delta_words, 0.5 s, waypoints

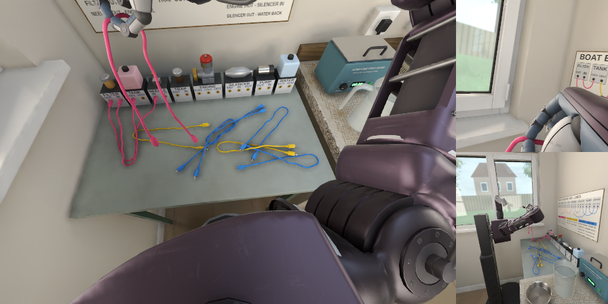R -153 110 249, -67 71 -19, -63 -42 65, 0, tips 14 28 91, 16 41 91, 6 38 53, -8 36 46, -18 35 43. Base. Head -19 62. Camera 522, 0 88 47, 100 0 0

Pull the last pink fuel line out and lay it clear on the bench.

R left 86 down 37 near 38 ccw 10t502513494i503488491m500500500r500500500l500500500 B500500500 E501500
